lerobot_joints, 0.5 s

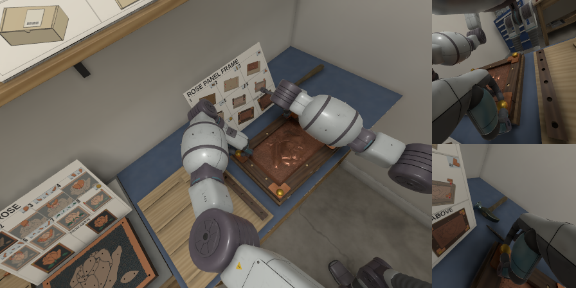R joints 41 3 -22 77 -26 -108 88, 748 -192 846, 2 -3 -100, 20 -98 3, 10, tips 23 36 133, 26 77 134, 9 56 79. L joints 68 21 -64 50 95 -99 -116, 711 134 846, -3 -4 -100, 77 63 -5, 10, tips 24 -37 132, 26 -78 135, 9 -56 79. Torso joints 557. Base. Camera 341 328 1607, 52 -16 -84, -52 -84 -16
{"right_j1.pos": 41.0, "right_j2.pos": 3.4, "right_j3.pos": -22.0, "right_j4.pos": 77.2, "right_j5.pos": -26.0, "right_j6.pos": -107.5, "right_j7.pos": 87.9, "right_grip.pos": 8, "right_thumb_x.pos": 23.0, "right_thumb_y.pos": 36.2, "right_thumb_z.pos": 132.8, "right_index_x.pos": 26.5, "right_index_y.pos": 77.3, "right_index_z.pos": 134.2, "right_middle_x.pos": 8.8, "right_middle_y.pos": 55.6, "right_middle_z.pos": 78.8, "left_j1.pos": 68.1, "left_j2.pos": 21.0, "left_j3.pos": -63.6, "left_j4.pos": 50.2, "left_j5.pos": 95.1, "left_j6.pos": -98.8, "left_j7.pos": -116.1, "left_grip.pos": 8, "left_thumb_x.pos": 23.7, "left_thumb_y.pos": -37.2, "left_thumb_z.pos": 132.4, "left_index_x.pos": 26.4, "left_index_y.pos": -78.2, "left_index_z.pos": 135.0, "left_middle_x.pos": 8.9, "left_middle_y.pos": -56.2, "left_middle_z.pos": 78.9, "t1.pos": 557.4, "forward.pos": 0.0, "left.pos": 0.0, "turn_left.pos": 0.0}

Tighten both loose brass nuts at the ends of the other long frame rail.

{"right_j1.pos": 38.4, "right_j2.pos": 9.0, "right_j3.pos": -26.0, "right_j4.pos": 84.2, "right_j5.pos": -20.0, "right_j6.pos": -99.7, "right_j7.pos": 76.2, "right_grip.pos": 11, "right_thumb_x.pos": 23.3, "right_thumb_y.pos": 33.7, "right_thumb_z.pos": 133.0, "right_index_x.pos": 26.3, "right_index_y.pos": 79.2, "right_index_z.pos": 134.4, "right_middle_x.pos": 8.9, "right_middle_y.pos": 54.8, "right_middle_z.pos": 79.3, "left_j1.pos": 64.6, "left_j2.pos": 25.6, "left_j3.pos": -59.8, "left_j4.pos": 57.7, "left_j5.pos": 96.7, "left_j6.pos": -89.2, "left_j7.pos": -98.8, "left_grip.pos": 10, "left_thumb_x.pos": 24.0, "left_thumb_y.pos": -35.7, "left_thumb_z.pos": 132.8, "left_index_x.pos": 26.2, "left_index_y.pos": -80.3, "left_index_z.pos": 134.9, "left_middle_x.pos": 8.9, "left_middle_y.pos": -56.3, "left_middle_z.pos": 78.9, "t1.pos": 557.0, "forward.pos": 0.1, "left.pos": 0.1, "turn_left.pos": 0.0}
